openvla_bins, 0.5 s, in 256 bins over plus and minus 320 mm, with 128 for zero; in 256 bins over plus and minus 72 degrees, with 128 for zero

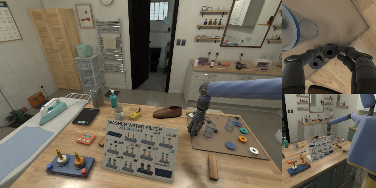R 419 279 984, 1 86 51, -85 28 -45, 55, tips 0 -40 177, 15 38 178, -15 38 178. Base. Camera 786, 0 -86 -51

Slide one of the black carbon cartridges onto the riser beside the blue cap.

128 130 129 128 128 128 78 128 130 128 128 126 128 128 126 128 128 128 128
